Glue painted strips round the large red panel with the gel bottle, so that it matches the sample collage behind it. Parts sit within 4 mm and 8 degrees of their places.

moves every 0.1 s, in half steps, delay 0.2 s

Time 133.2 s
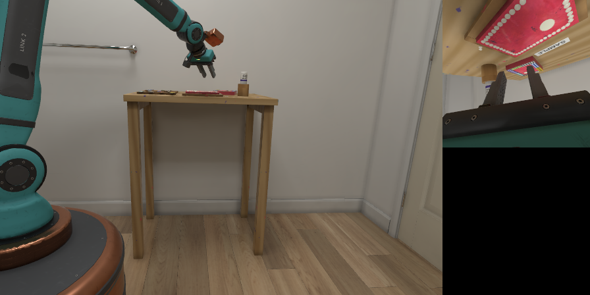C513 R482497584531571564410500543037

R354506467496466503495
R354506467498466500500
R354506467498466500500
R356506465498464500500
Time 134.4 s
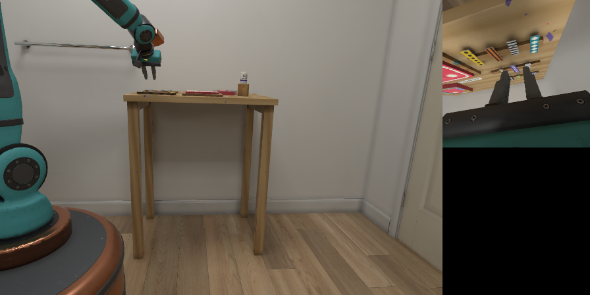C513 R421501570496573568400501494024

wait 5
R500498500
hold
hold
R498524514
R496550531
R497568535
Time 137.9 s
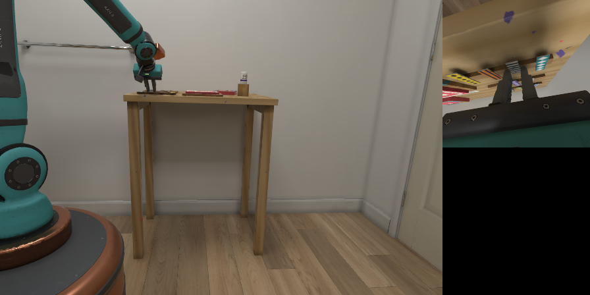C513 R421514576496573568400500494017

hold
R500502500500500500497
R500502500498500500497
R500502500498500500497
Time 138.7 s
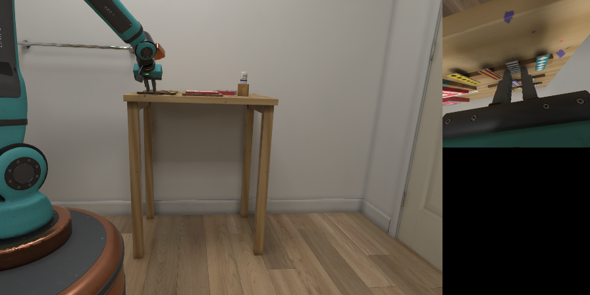C513 R421514576496573568400500494017

R498502500500500500497
hold
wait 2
R508478499
R522452501
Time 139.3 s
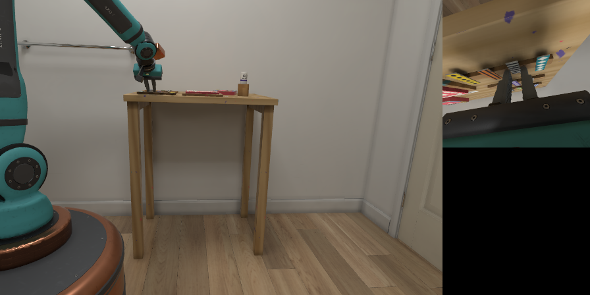C513 R421514576495573568400500493017

R549428504
R575422504
R604442508
R620468510500498500500
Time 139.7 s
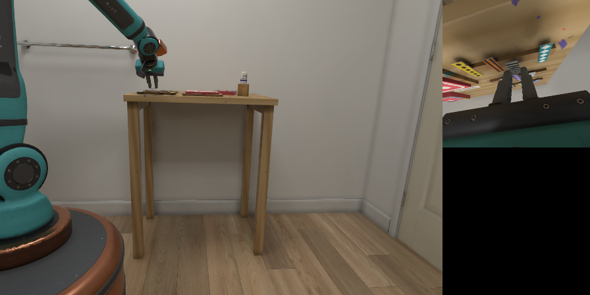C513 R424508576495573568400500493017

R631488511
R633496511
R632496509
R630498509
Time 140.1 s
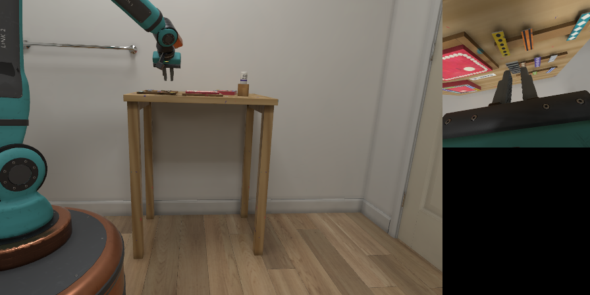C513 R443501578494573568400499492017

R630498509500500498500
R631500511
R631506511500498498500
R624518510
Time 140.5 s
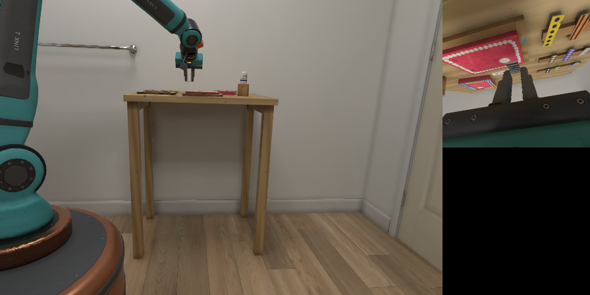C513 R465501580494573568400499492017

R610530508
R590536506
R555526505
hold
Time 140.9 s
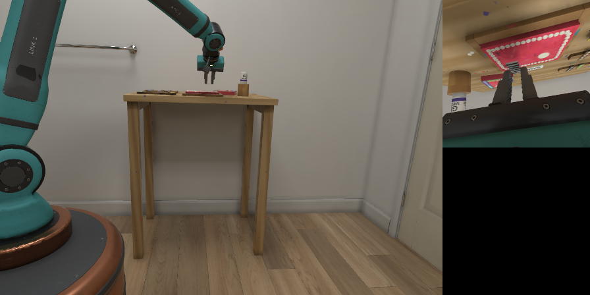C513 R487504582493574567400500490017

hold
R498496498
hold
hold
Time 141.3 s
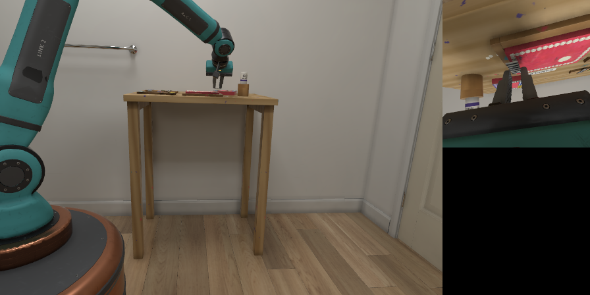C513 R494508582494574567400500491017

R498506498
R498514498
R498518498
R498516498
R498510498
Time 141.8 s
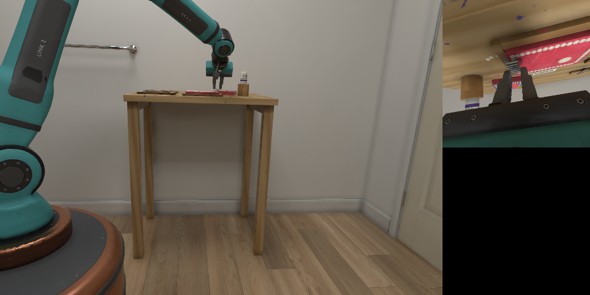C513 R494509582494574567400500491017

R498506498500500500510
R498502500500500500508
hold
hold
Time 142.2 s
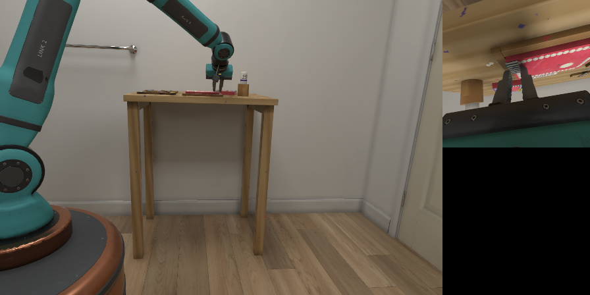C513 R494512582494574567400500491017

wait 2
R487474508
R470450518502498500500
R438438536
R412444550
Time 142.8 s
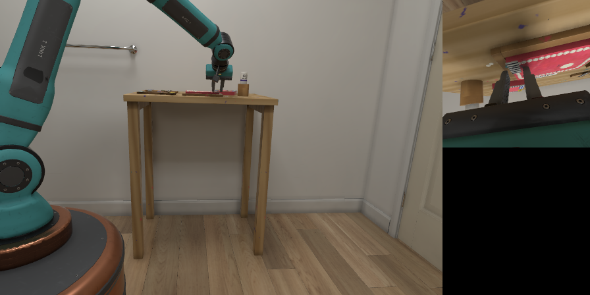C513 R494512582494574567400500491025

R391464563502498500500
R384480570
R380490572
R378492573502498500500
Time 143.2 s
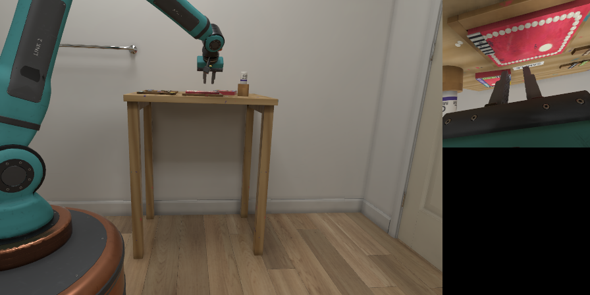C513 R481503590493573568401500490025

R378492571
R378494571504498501500
R378494571
R378494571504498501500
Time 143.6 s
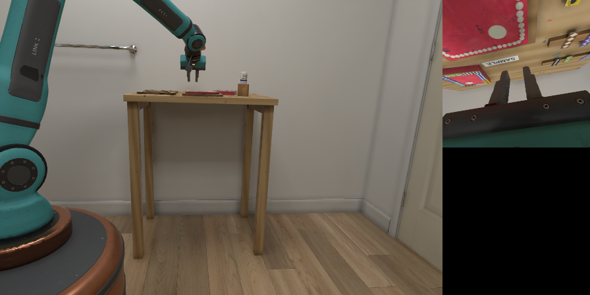C513 R462502603493573568401500489025

R378494571
R380494570
R388494567502498500500
R401494559
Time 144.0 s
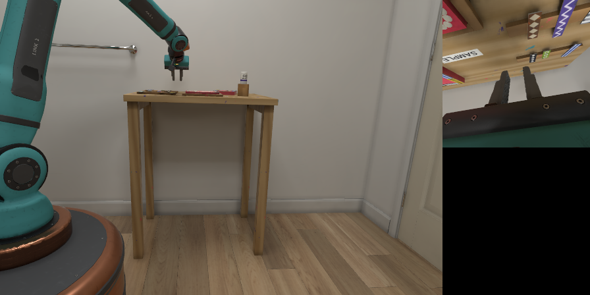C513 R442501615492572569401500488025

R433494539
R464494519502498502500
hold
hold
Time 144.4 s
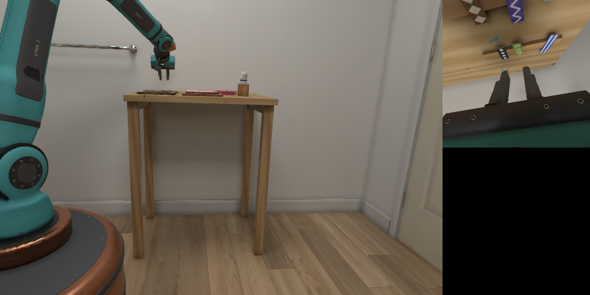C513 R425501625492571570401501488025

hold
hold
R498524514
R496548531
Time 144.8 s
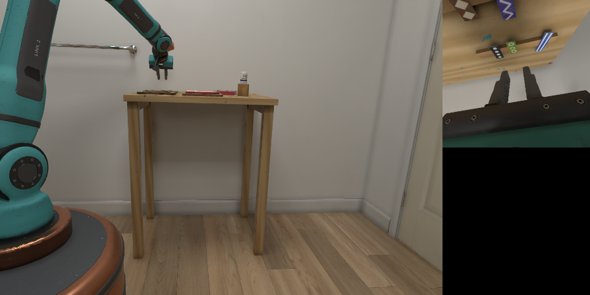C513 R423501626491571570401500487025

R495566535
R495564527
R497546510
R498532502
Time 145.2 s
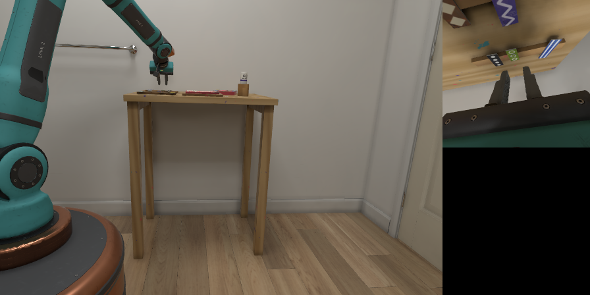C513 R423509631490571570401500487025

hold
hold
hold
R500500498500500500497
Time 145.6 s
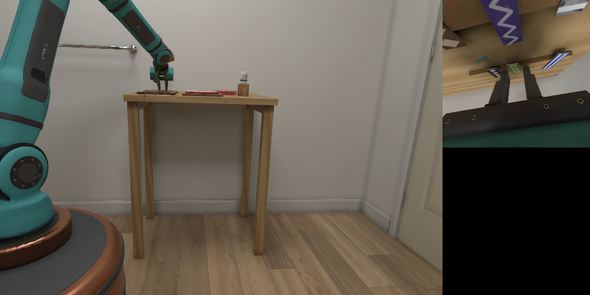C513 R423514632491571570401500487025

R500500498500500500497
R498500498500500500497
hold
R498500498500500500497
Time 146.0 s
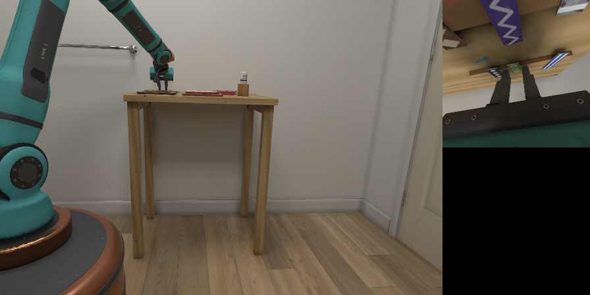C513 R423514632491570570401500487020

hold
R500500498500500500497
hold
R500500500498500500497
R500500500498500500497
R500500500500500500497
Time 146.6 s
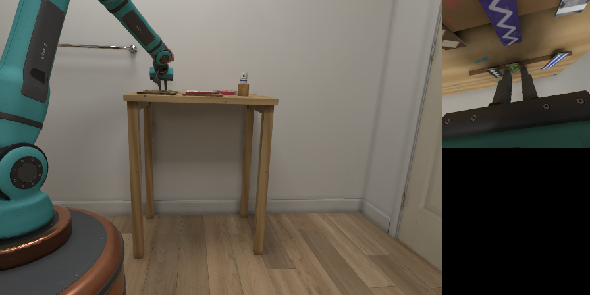C513 R422514632491570571401500487017

R500500498500500500497
R500500498500500500497
R500500498500500500497
R498500498500500500497
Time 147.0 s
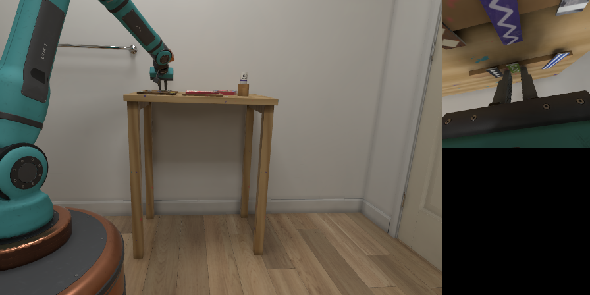C513 R423514632491570570401500487017

R503486496500500500497
R513460490
R538434479
R566420463
R592434450500502500500
R609460439
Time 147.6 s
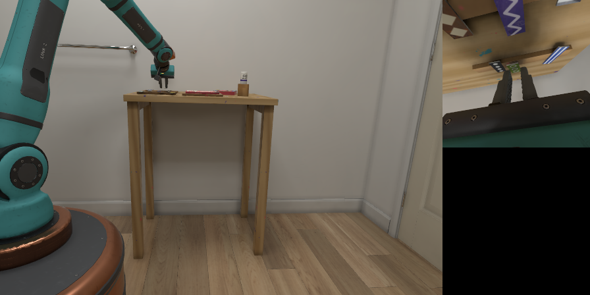C513 R425510631490571570401500487017

R618482434
R624494431500502498500
R624498431
R624498431500504498500
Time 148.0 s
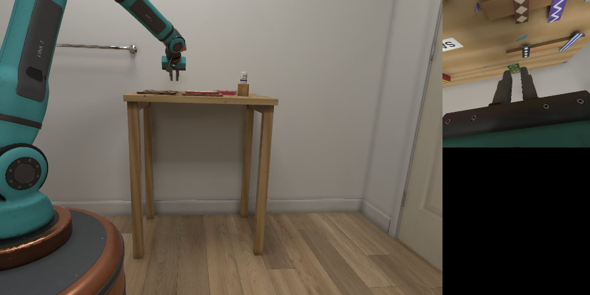C513 R441501621491570570401500487017

R624498431
R624498431
R622502431
R622510433500502500500
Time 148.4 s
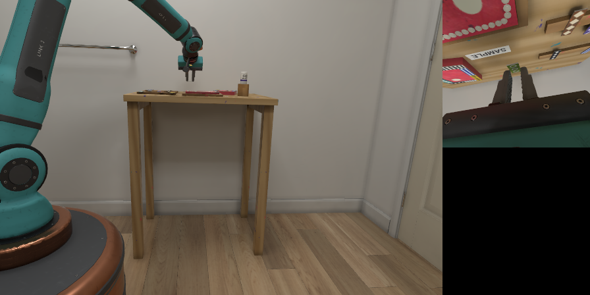C513 R463501610492570571401500489017

R613522437
R598536445
R569534461
R537522477
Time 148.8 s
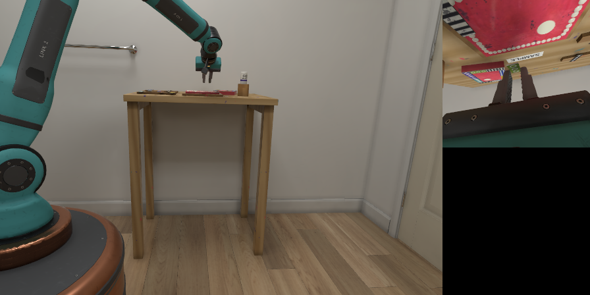C513 R484503599492570571401500489017

hold
hold
hold
hold
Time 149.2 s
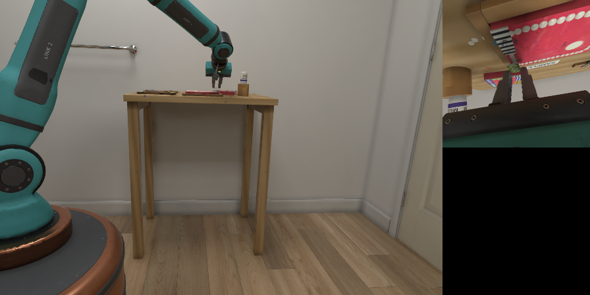C513 R493508594493570571401500490017

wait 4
R498504500
R498512500500502500500
R498518500
R496516499
R496510499
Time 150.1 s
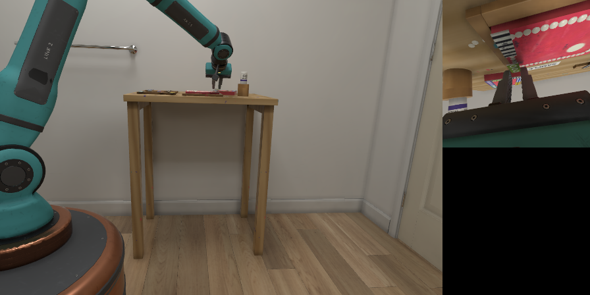C513 R493509594493570571400500490017

R498504498500500500510
R498500498500500498508
hold
hold
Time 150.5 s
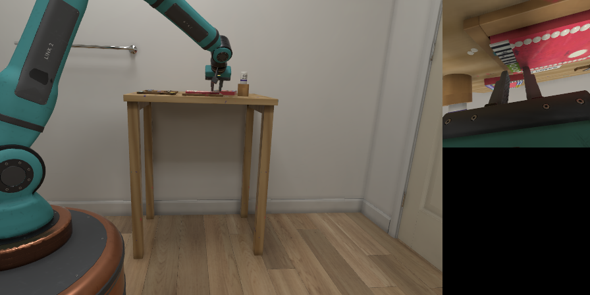C513 R493512594493570571400500491026

R498496498500500500500
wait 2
R486474500
R466452502
R432438505500502500500
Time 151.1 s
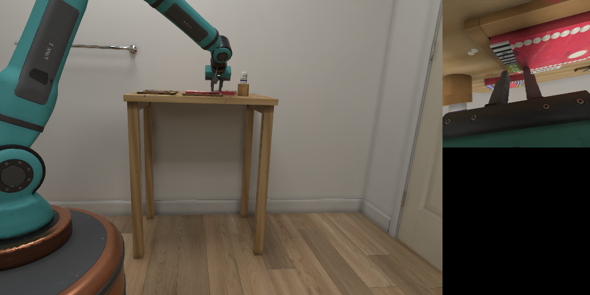C513 R492512594493571570400500491025

R404444505
R382464506498504500500
R370480505498504500500
R364492506498504500500
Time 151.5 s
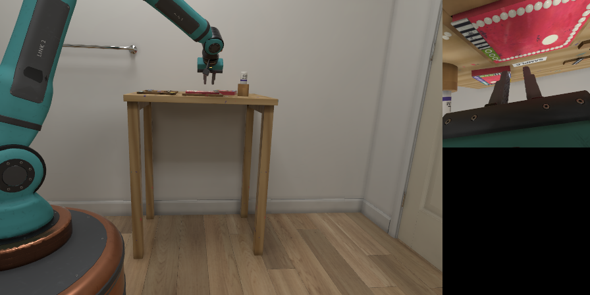C513 R481503595494571570400500492025

R363494504
R363494504498504500500
R365494504
R363494504498504500500
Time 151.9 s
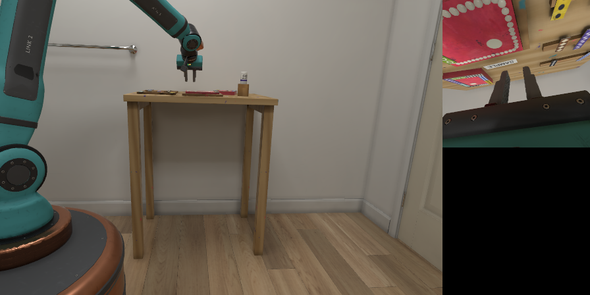C513 R459502596496572570400500494025

R363494504
R363494504498504500500
R366494506
R374496505
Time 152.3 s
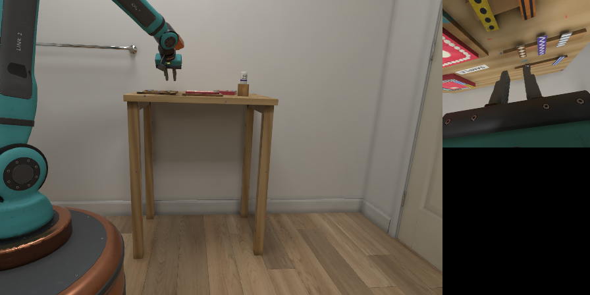C513 R436501597497572569400500496025

R388494505500502500500
R424496502
hold
hold
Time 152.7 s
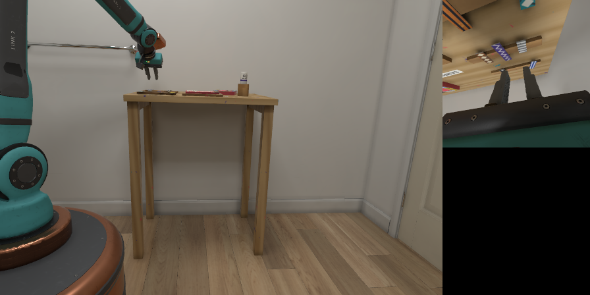C513 R416501598499573568400500498025

hold
hold
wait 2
R502498498
hold
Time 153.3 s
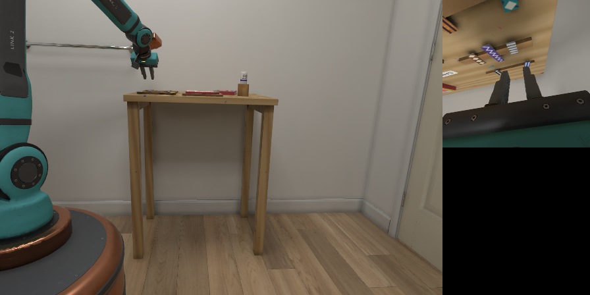C513 R413501598499573569400500498025

hold
hold
R498522514
R498548529
R498566533
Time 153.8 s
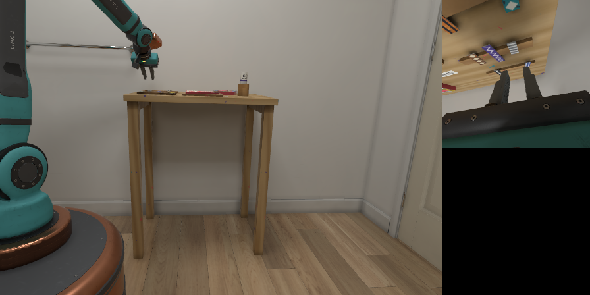C513 R413501598499573569400500498025

R499564524
R499546510500498500500
R498532502
R500516500
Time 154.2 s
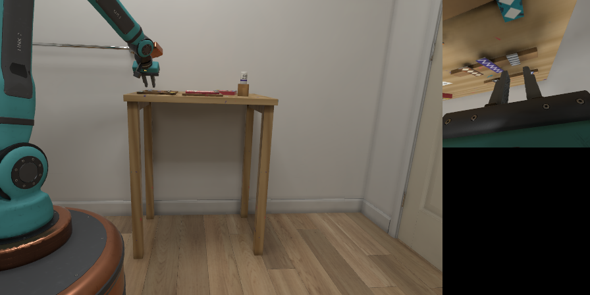C513 R413511603499573568400500498025

hold
hold
R500500500500500500497
hold
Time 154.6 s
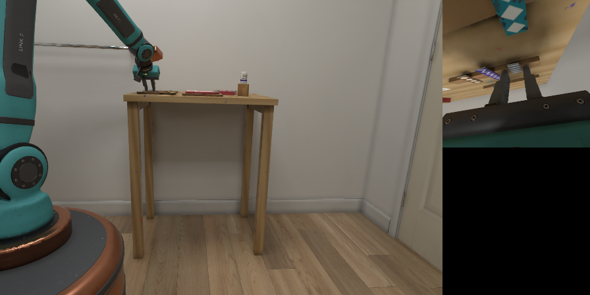C513 R413514603498573568400500497025

R500500500500500500497
hold
R498500500500500500497
hold
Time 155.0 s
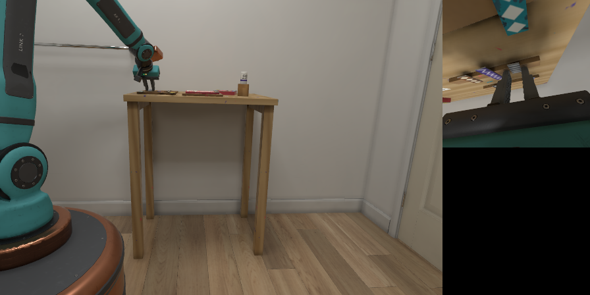C513 R413514603498573568400500497020

R498500500500500500497
hold
R500500498500500500497
R500500498500500500497
R500500498500500500497
R500500498500500500497
R500500498498500500497
R500500498498500500497
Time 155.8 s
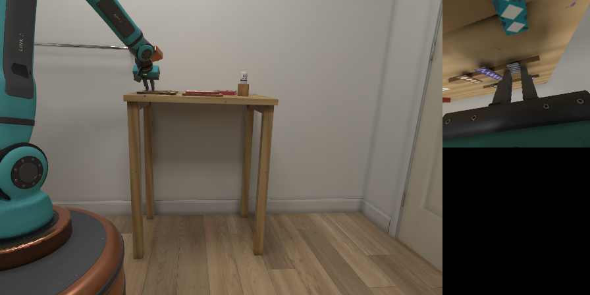C513 R413514603498573569400500498017

R500500500498500500497
R500500500500500500497
R500500500500500500497
R500500498500500500497
R500500498500500500497
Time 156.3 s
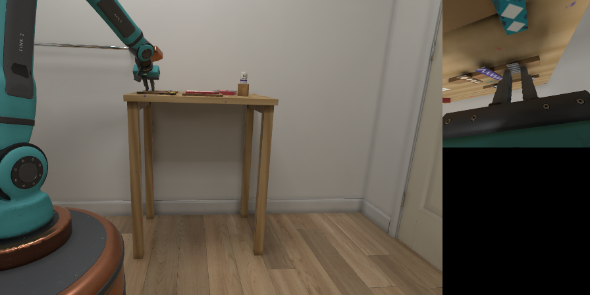C513 R413514603498573568400500497017

R504486497500500500497
R509460495
R530434486
R557422470500498500500
R587434458500496500500
R609460451500494500500
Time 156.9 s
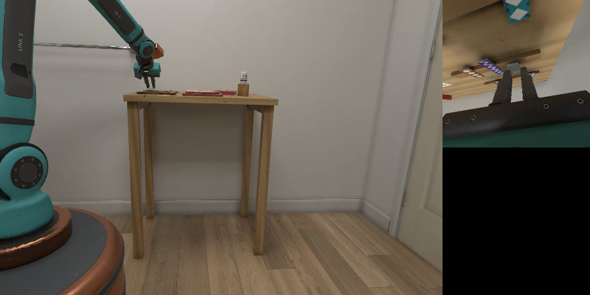C513 R414511603498573568400500497017

R618482448
R622494446500496498500
R624500443500496498500
R624508443500496498500
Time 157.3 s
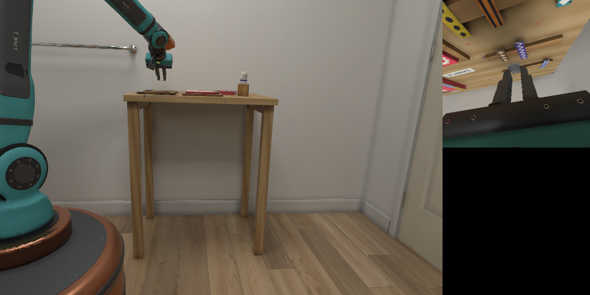C513 R431501596496573568400500495017

R614522449500496500500
R595536457500496500500
R567538469
R536524481500498498497
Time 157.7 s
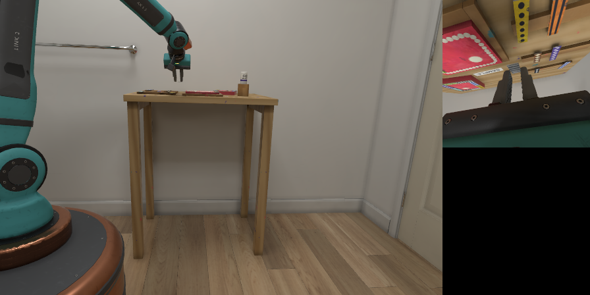C513 R449502587495573568400500492017

R513510490500500498497
R501500496500500500497
R498498498500500500497
R498496500500500500497
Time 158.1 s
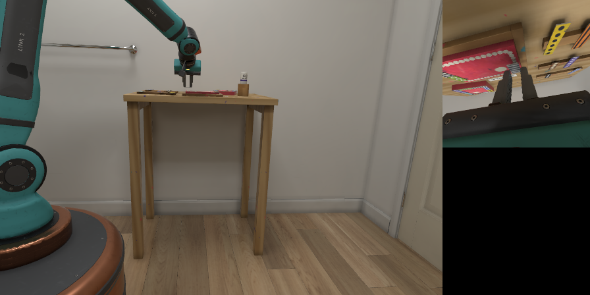C513 R460508582494573568400500490017

R498496500500500500497
R498496498500500500497
R498498498500500500497
R498498498500500500497
R498496500500500500497
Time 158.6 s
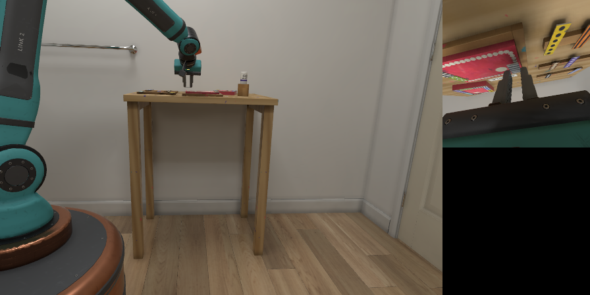C513 R461508582493573568400500490017

R498496498500500500497
hold
R498498498500500500497
R498498500500500500497
R496498501500500500497
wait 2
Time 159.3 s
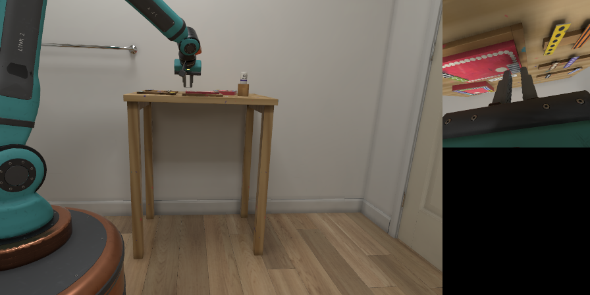C513 R461508582493573568400500490017

hold
R498498498500500498497
hold
R498498498500500500497
R498502498500500500497
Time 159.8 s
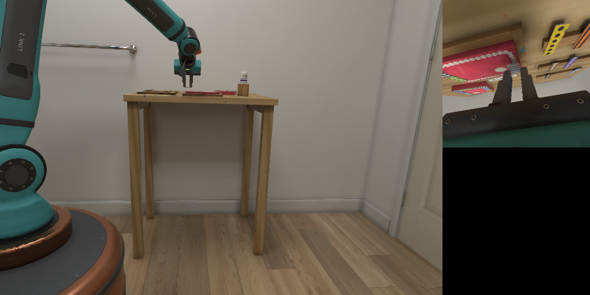C513 R460508582493573568400500490017

R498510498
R498516498
R498516500500500500497
R498512500
